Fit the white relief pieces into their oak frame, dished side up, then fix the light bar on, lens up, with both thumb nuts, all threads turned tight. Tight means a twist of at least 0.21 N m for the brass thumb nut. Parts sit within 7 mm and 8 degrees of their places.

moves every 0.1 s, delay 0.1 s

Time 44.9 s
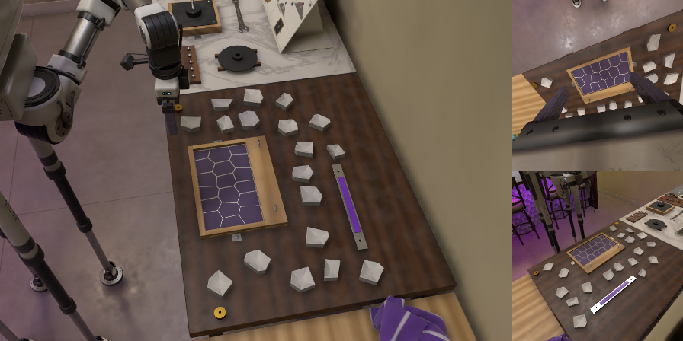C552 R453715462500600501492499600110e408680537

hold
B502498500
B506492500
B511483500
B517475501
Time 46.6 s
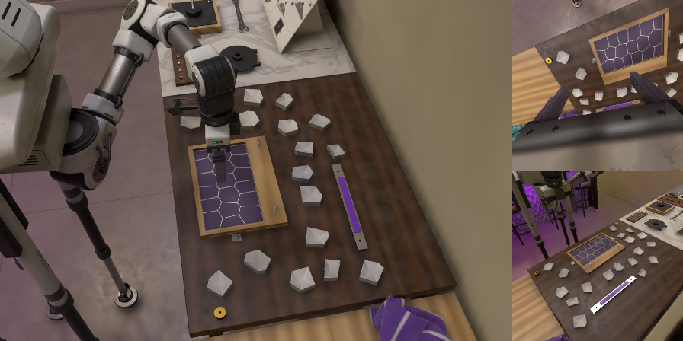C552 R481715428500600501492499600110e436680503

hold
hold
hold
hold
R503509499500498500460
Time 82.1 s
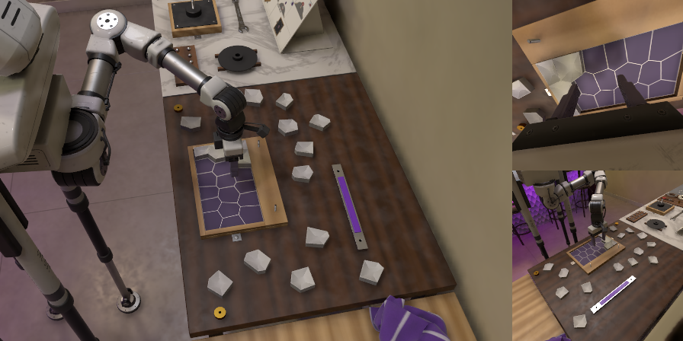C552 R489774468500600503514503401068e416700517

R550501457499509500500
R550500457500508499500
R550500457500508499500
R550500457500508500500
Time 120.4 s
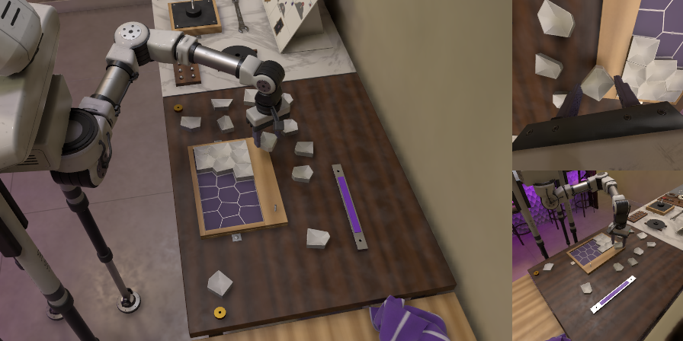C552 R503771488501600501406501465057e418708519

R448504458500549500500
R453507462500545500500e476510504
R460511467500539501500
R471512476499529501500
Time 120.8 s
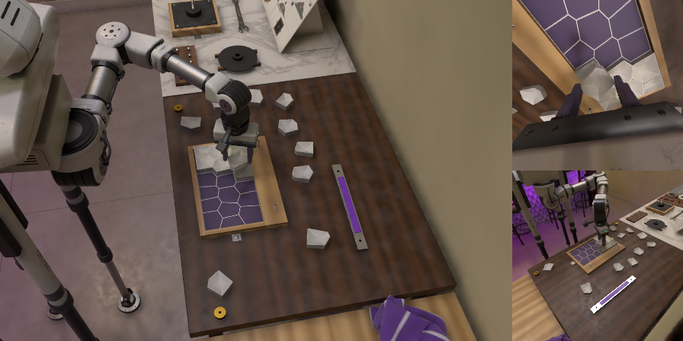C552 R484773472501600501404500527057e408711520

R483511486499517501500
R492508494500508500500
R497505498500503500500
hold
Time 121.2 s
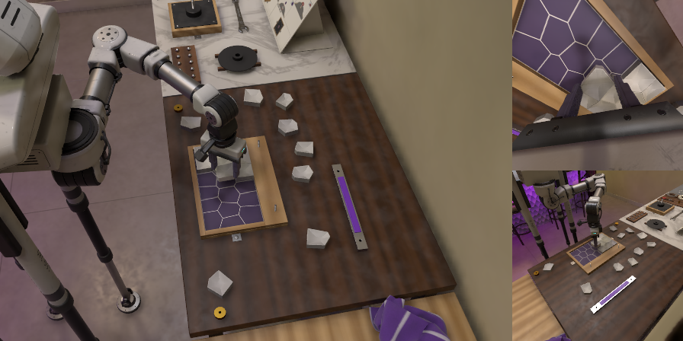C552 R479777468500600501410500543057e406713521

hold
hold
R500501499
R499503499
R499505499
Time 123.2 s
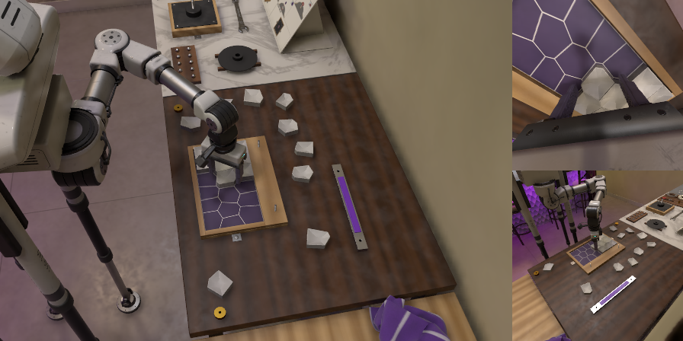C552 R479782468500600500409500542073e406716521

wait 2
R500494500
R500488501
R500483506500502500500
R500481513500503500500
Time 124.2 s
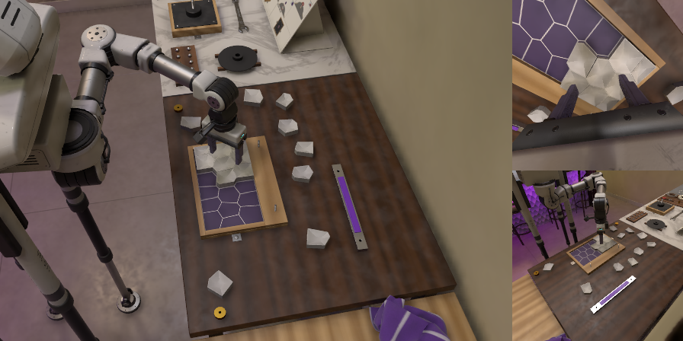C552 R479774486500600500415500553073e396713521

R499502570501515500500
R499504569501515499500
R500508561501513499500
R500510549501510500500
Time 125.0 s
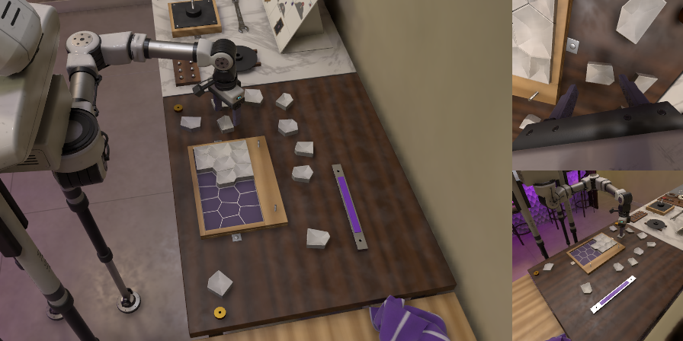C552 R478778523500600501433499574073e388717520

hold
R500501499
hold
hold
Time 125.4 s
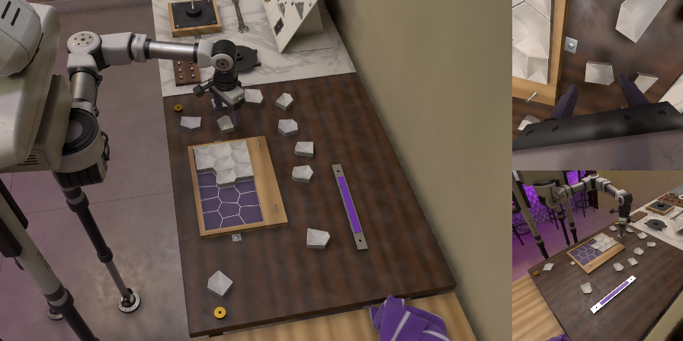C552 R478779523500600501433499574073e388717520

R498504499
R496508499500499500500
R496512499
R499513500
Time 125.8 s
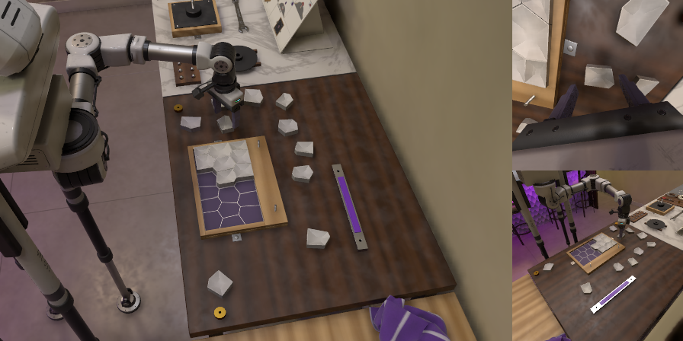C552 R477782522500600501432499573073e387719520

R500512500
R500509500
R500505500
hold
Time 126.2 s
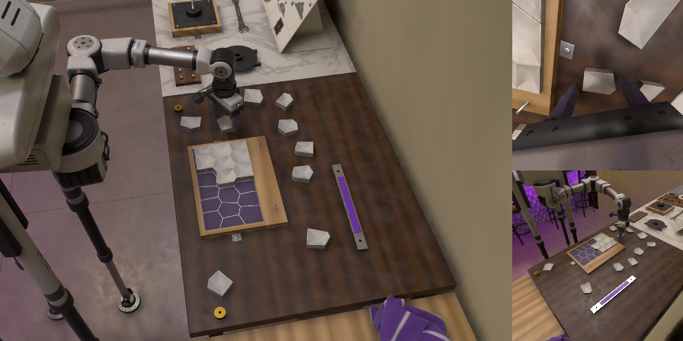C552 R477785522500600501432499573073e387721520

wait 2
R500500500500500500460
R500500500500500500460
R500500500500500500460
hold
R500500500500500500460
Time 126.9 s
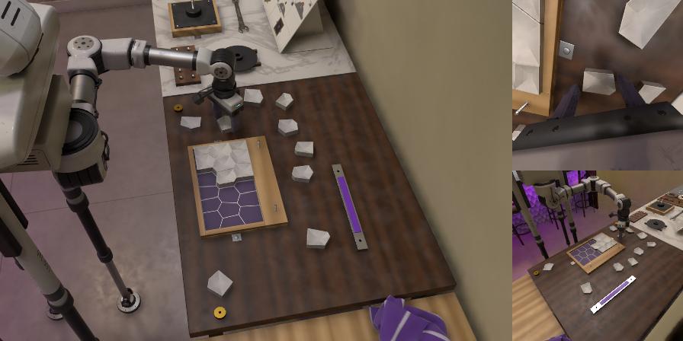C552 R477785522500600501432499573057e387721520

R500500500500500500490
R500496500500500500490
R500490500500500500490
R500482498500499500500
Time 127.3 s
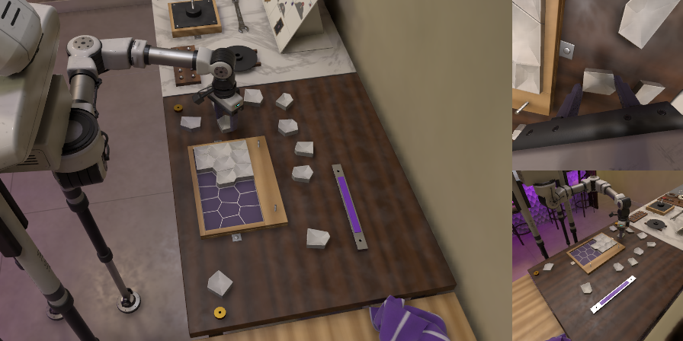C552 R477784522500600501432499573057e387720520

R501476494500496500500e502492500
R504476484500489500500e504490500
R509481470500479500500e509491501
R512489456499470500500e517491501
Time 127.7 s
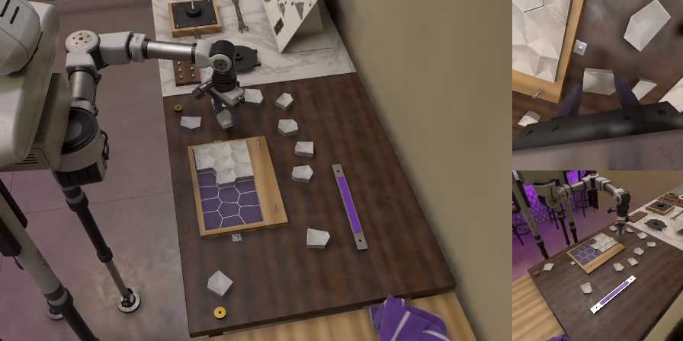C552 R479775516500600501421499562057e389716520

R515495446499463500500e522493502
R516500441499459501500
R517500439499457501500
R516500440500457500500
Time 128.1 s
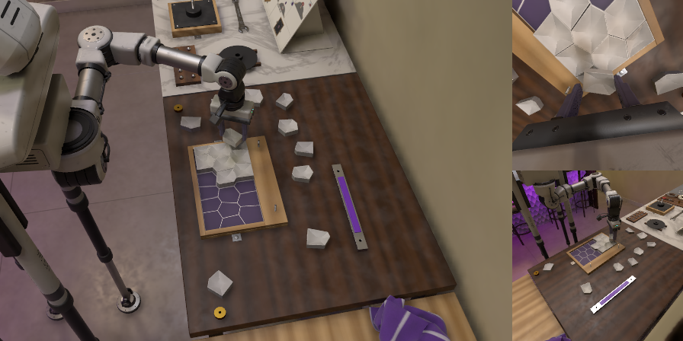C552 R486774492499600501401499511057e401713521

R516501440500457500500
R514503445500460500500
R513506452499466500500
R509506466499475500500
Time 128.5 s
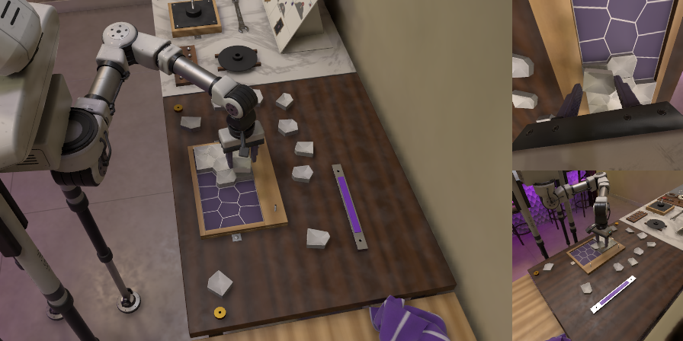C552 R492775470499600501410500457057e417710519

R505506480499485500500
R502504491500493499500
R501503497
hold
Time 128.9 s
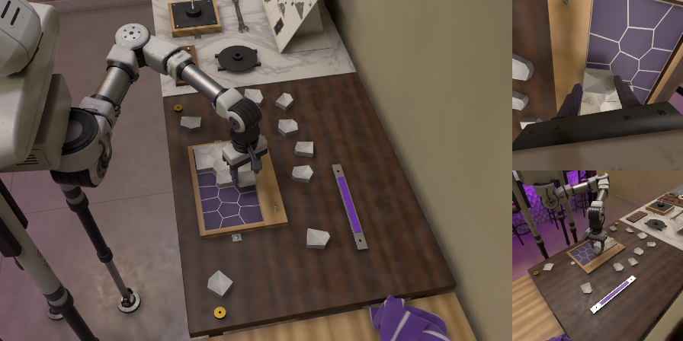C552 R493777464500600501417501444057e422710518

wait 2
R501501499
R501503498
R501505499
R500507500
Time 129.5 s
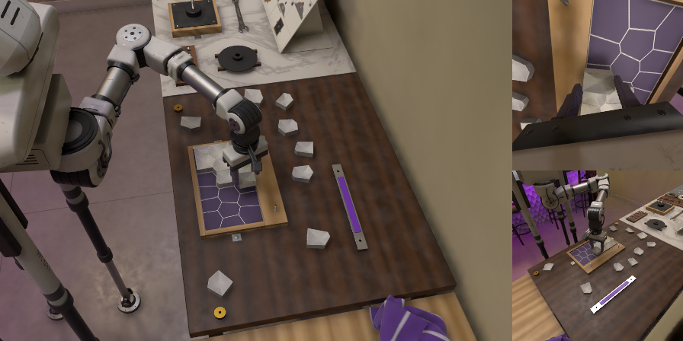C552 R494778464500600501417501445057e422710518

R500508500
R500508500
R500506502
R500504503
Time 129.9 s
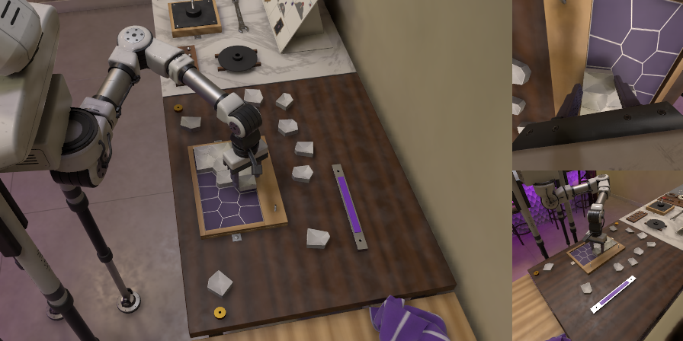C552 R494781464500600501417501445057e422712518

R500502503
hold
hold
hold
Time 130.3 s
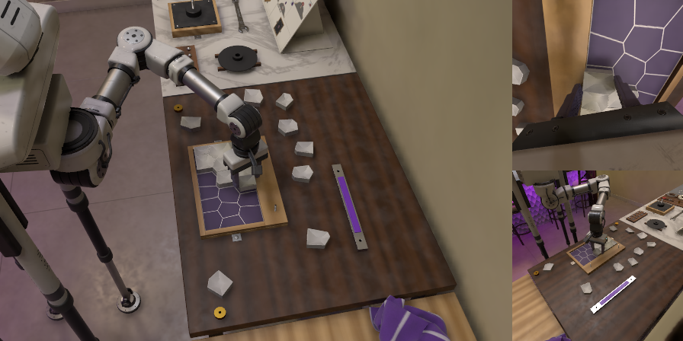C552 R494782465500600501417501445057e422712518

R500500500500500500512
hold
hold
hold
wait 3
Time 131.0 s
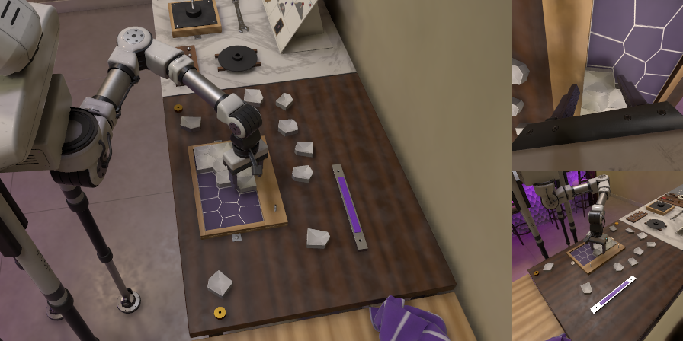C552 R494782465500600501417501445069e422712518

hold
R500494500
R500488499
R499483495500502500500
R498481488500506500500
R494486474500512500500
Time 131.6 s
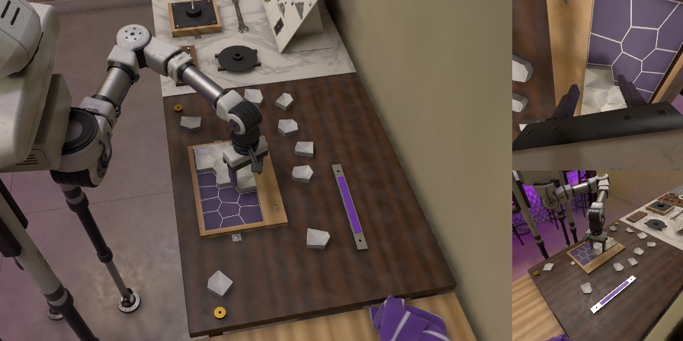C552 R493777463500600501416501446069e423709518

R491492459500518500500
R488497446500524500500e532501490
R487499440500527500500e541503485
R485500436500529501500
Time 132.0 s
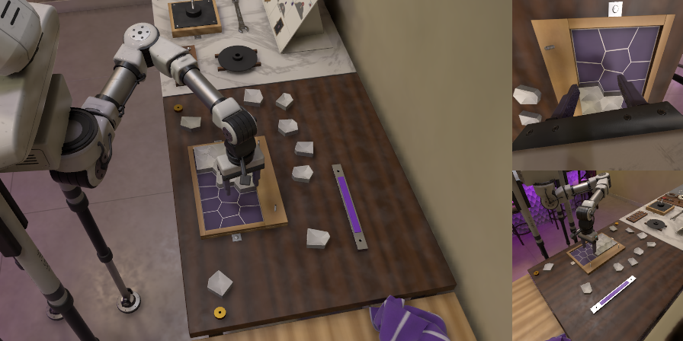C552 R490773445501600501404501472069e435709514

R485500436500529501500
R485500436500529500500
R486500436499529500500
R486502436499529501500
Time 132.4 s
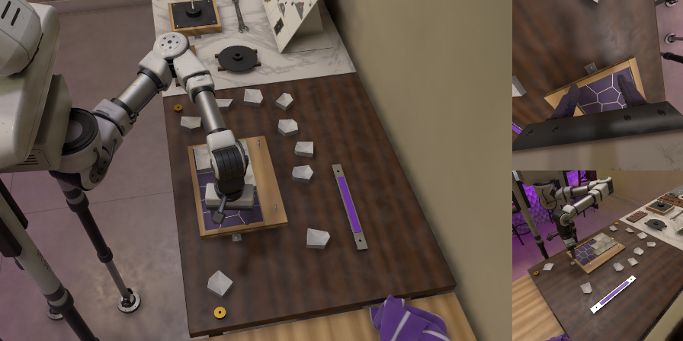C552 R484774419501600502401500513069e457708501

R486504438500528501500
R488507446500524500500
R490509456499519500500
R494510472499512500500
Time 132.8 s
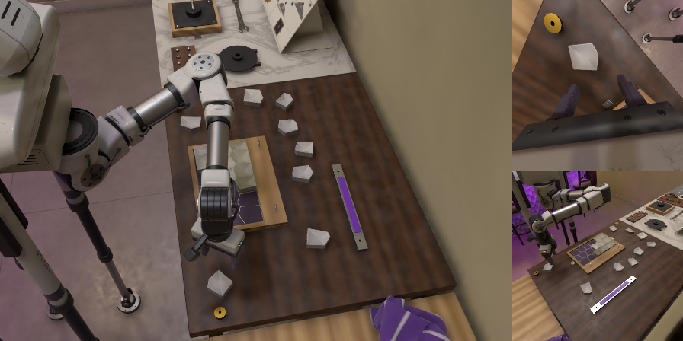C552 R479776395500600502412499548069e475709482

R497508485500507500500
R499505495
hold
R500501500
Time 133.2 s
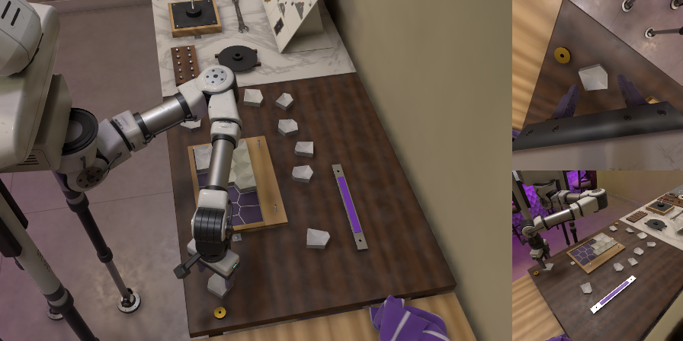C552 R477778389500600502417499556069e477710478

hold
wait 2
R503504499
R505508498500499500500
R504512498
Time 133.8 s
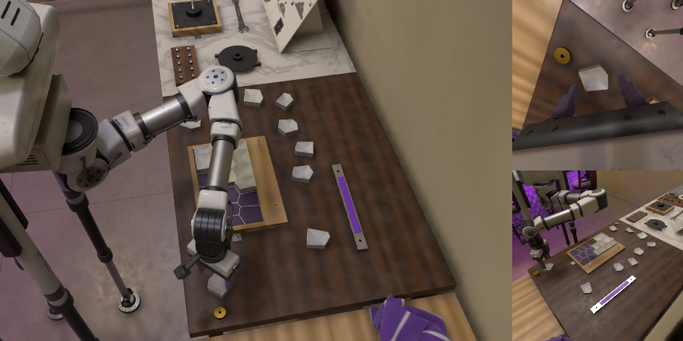C552 R478780389500600501417500556069e478711477

R501514499
R500513500
R500510500
hold
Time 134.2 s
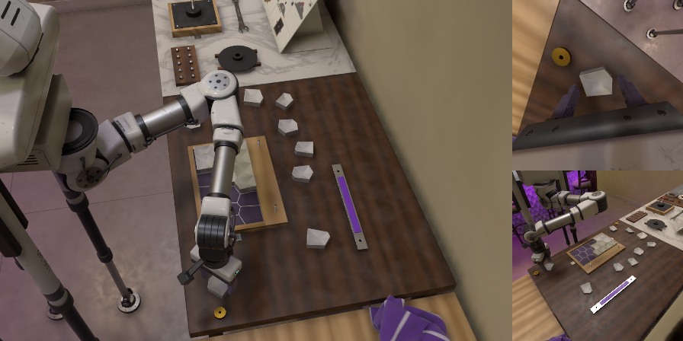C552 R479785388500600502417499555069e479714477

hold
hold
R500500500500500500460
R500500500500500500460
R500500500500500500460
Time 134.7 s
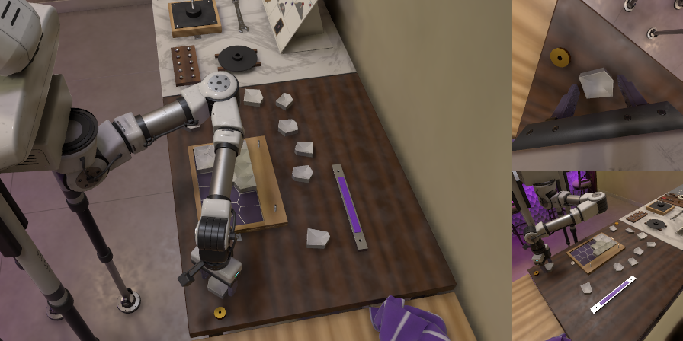C552 R479786388500600502417499555069e479714476

hold
R500500500500500500460
R500500500500500500490
R500497500500500500490
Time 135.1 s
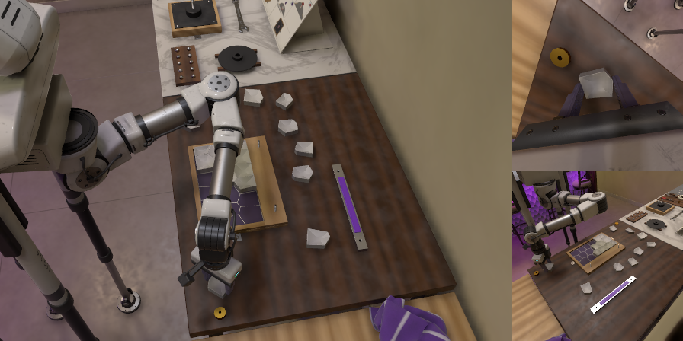C552 R479786388500600502417499555052e479714476

R500490500500500500490
R500482502500498500500
R500475504500495500500
R500476510500486500500e491490512
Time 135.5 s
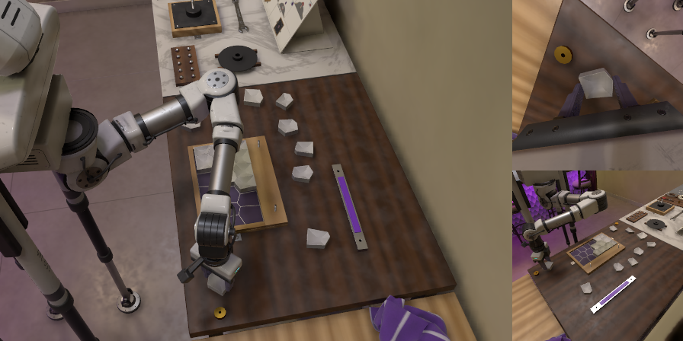C552 R479779389500600501415500552052e477710478

R500481519500475500500
R499489527500464501500
R498495533500455501500
R498499536500450501500
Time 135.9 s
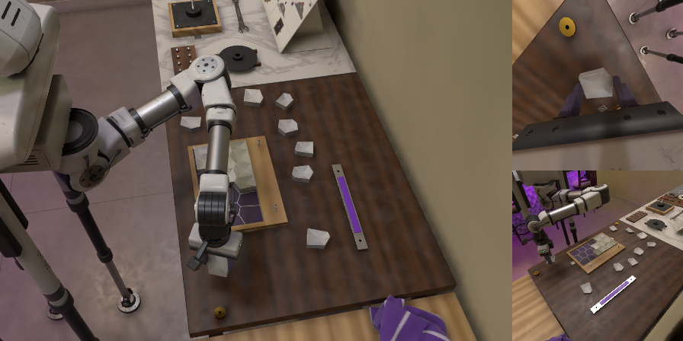C552 R478774399499600501400499507052e469707488

R498500537501449500500
R497500537501449500500
R497500537500449500500e463495529
R496500537500448500500e460496530
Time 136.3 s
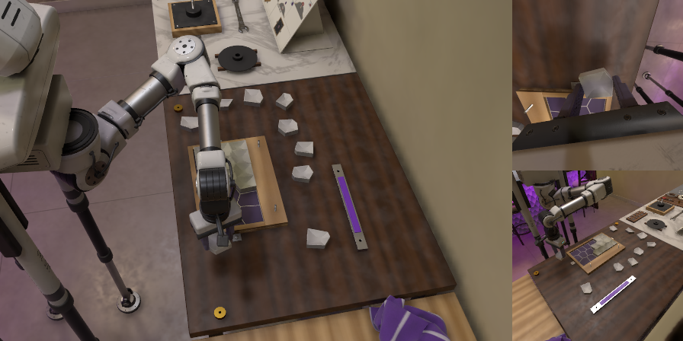C552 R477774414499600500421500439052e455703501

R496500537500448500500
R495500537500449501500
R495500536500449501500
R495500536501448500500
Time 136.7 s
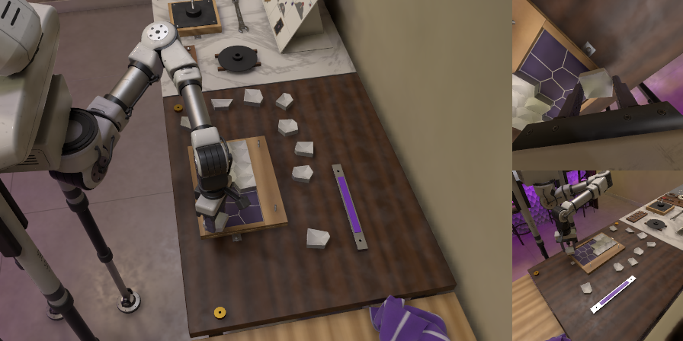C552 R475774430499600499483498402052e437701511

R494500537501448500500
R494500537501449500500
R493499537501449500500e456493509
R493499536501449500500
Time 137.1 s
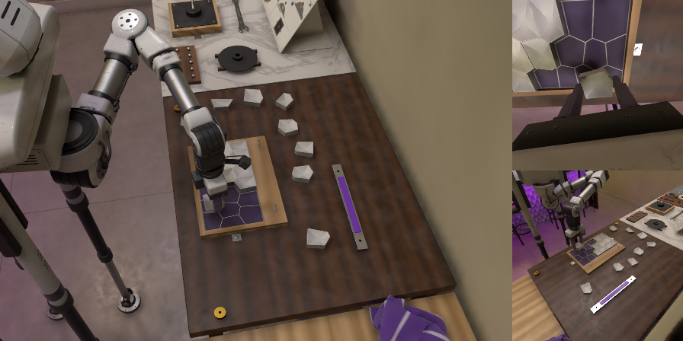C552 R472774445500600500554499416052e419696516

R492500536500449500500
R492501536500449500500
R491501536501449500500e460499502
R492502533501453500500e465512504
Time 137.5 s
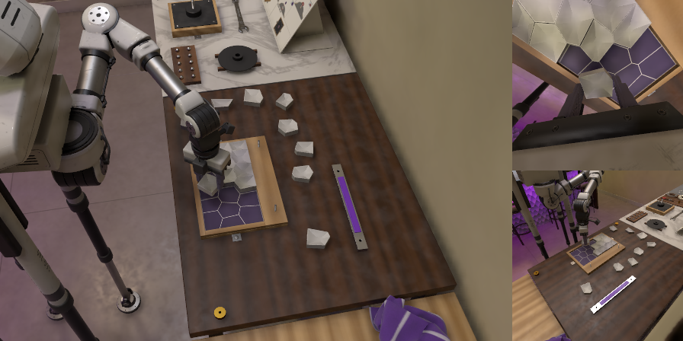C552 R469774460501600500596499473052e401694517

R493505529500459500500e472513502
R494506521500470501500
R496506512501483501500
R499505505501493500500
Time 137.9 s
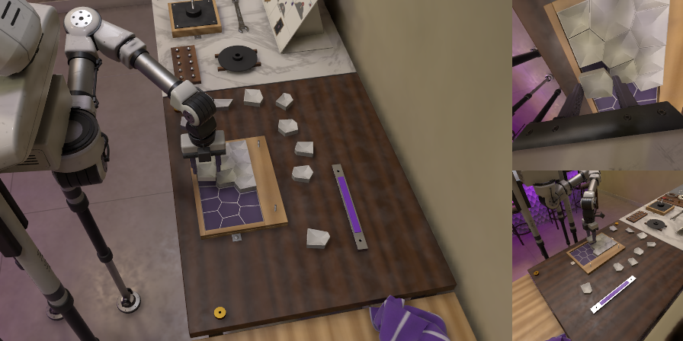C552 R466776469501600501598499517052e393697517

R500503501
hold
hold
R500500500
hold
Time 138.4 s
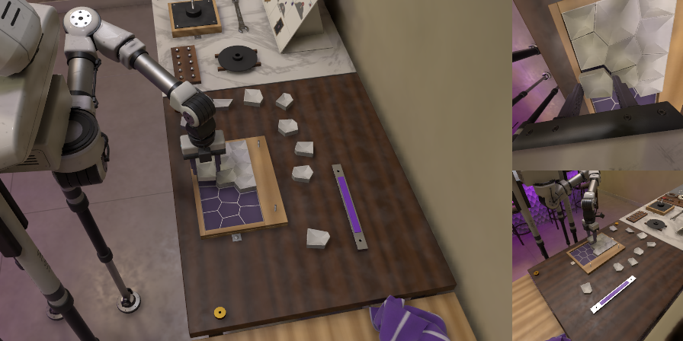C552 R466777469501600501598499519052e393697517

hold
R500501501
R500503502
R500505501
R500507500
R500508500
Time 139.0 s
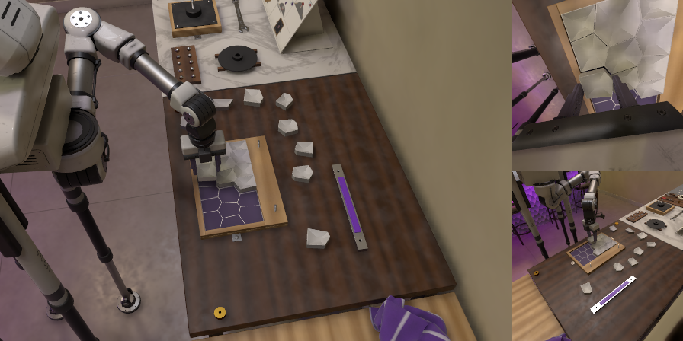C552 R466778470501600501598499519052e393698518

R500508500
R500507500
R501505501
hold
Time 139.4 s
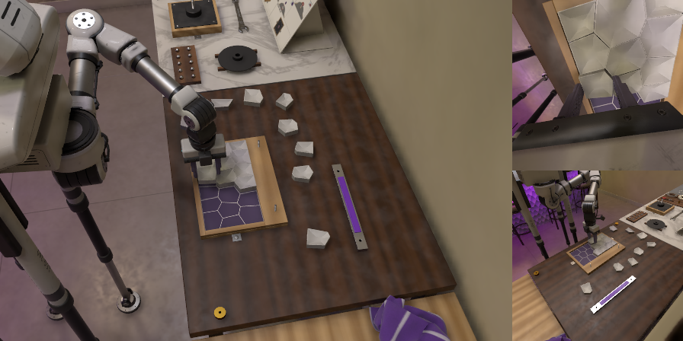C552 R466781470501600501598499519052e394700518

hold
hold
R500500500500500500521
hold
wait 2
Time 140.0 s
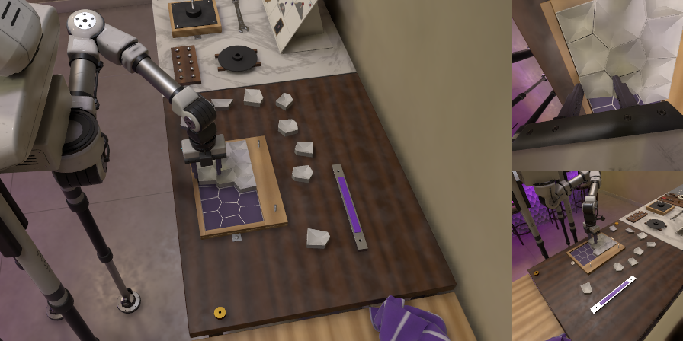C552 R466782470501600501598499519061e394700518

hold
hold
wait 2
R500494500
R500488499
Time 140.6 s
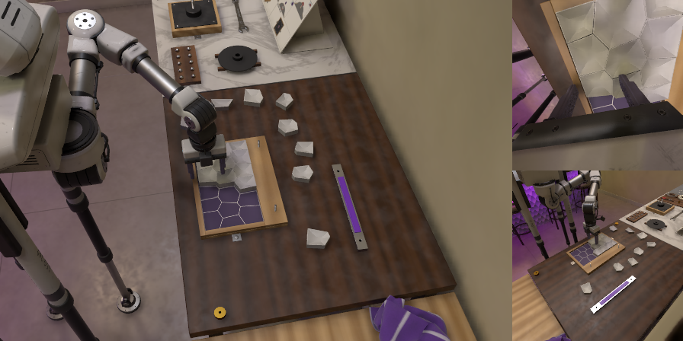C552 R466781470501600501598499519073e393699518

R504483497
R510482494500501500500
R522486487500503500500
R534492478500505501500
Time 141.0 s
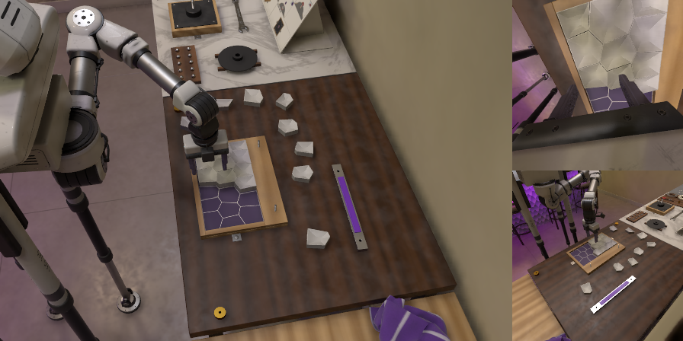C552 R471774468501600502598499517073e398696517

R544498471500506501500
R550500467500507500500
R553500465500507500500e569507487
R554500465500507500500
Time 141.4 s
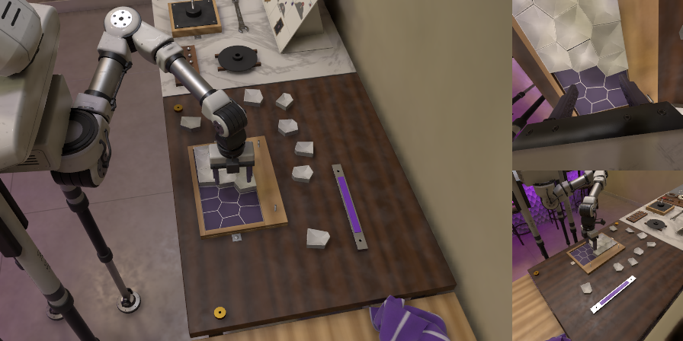C552 R491774454500600501600500508073e426697514

R554501465500507500500
R553500465500507500500
R553500465500507500500
R554500465500507499500
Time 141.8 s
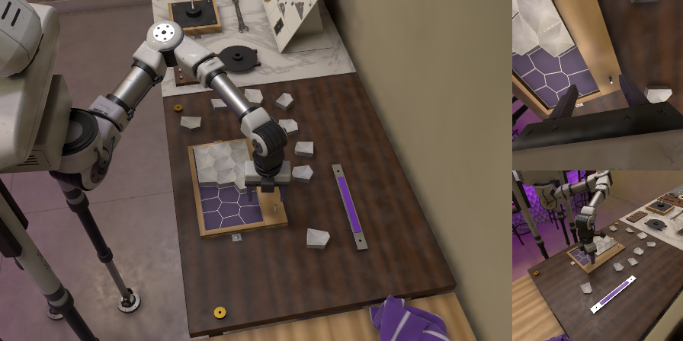C552 R513774440499600502600501498073e451700503

R554502466499508499500
R552504467500507499500
R546508471500506500500
R537510476500505499500
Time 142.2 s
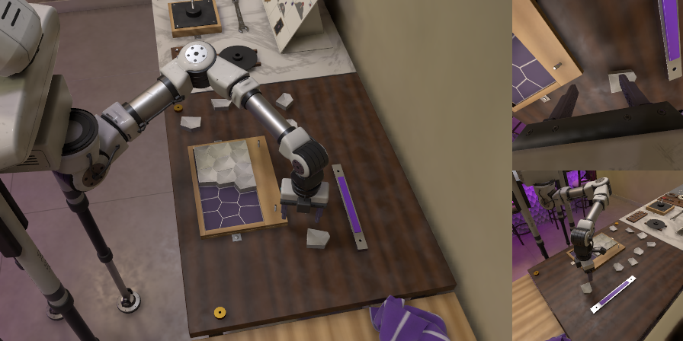C552 R534775426499600501599501488073e470704487

R524511486500503499500
R513508493500502499500
R505505498
R502503500
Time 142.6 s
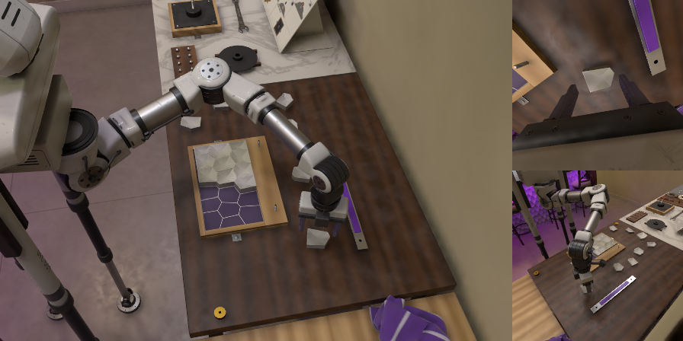C552 R540778422499600501599501484073e475707481

hold
hold
hold
R501504500500497500500
R503508500500495500500
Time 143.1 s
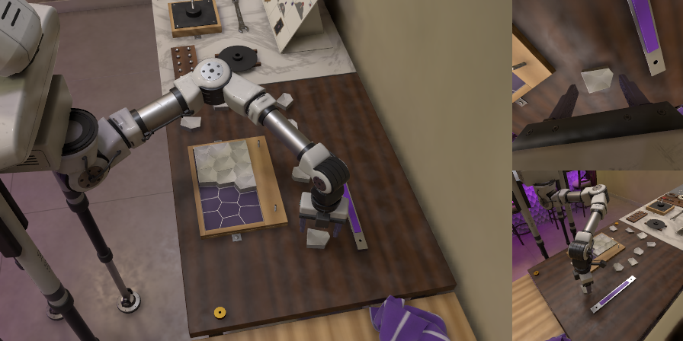C552 R541779422500600501599500486073e475708481

R502513500500496500500
R501514500500498500500
R500512500
R500509500
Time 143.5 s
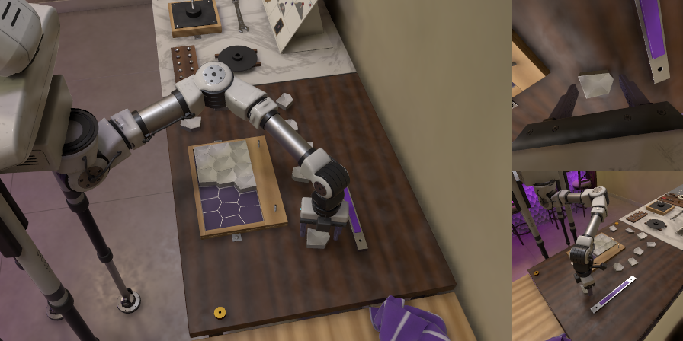C552 R541784422500600501599501490073e476710481

R500505500
R500502500
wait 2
R500500500500500500460
R500500500500500500460
R500500500500500500460
hold
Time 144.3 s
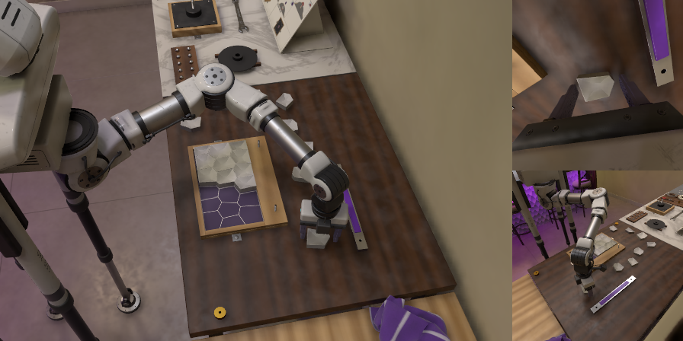C552 R541786422500600501599501490073e476711481

hold
R500500500500500500460
R500500500500500500490
R500500500500500500490
R500496500500500500490
R500489500
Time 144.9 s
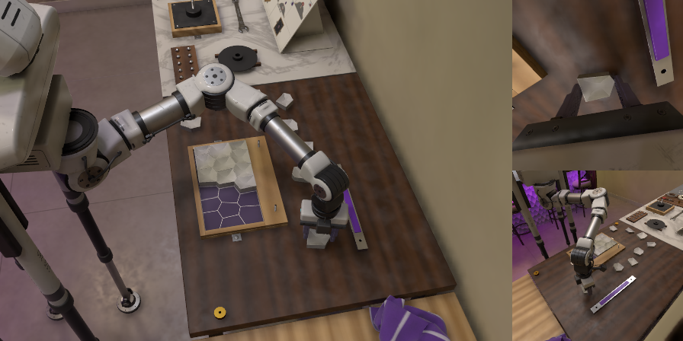C552 R541786422500600501599501490058e476711481

R499480501500502500500
R497473502500506500500
R492470505500515500500
R485473510500526500500e487491515
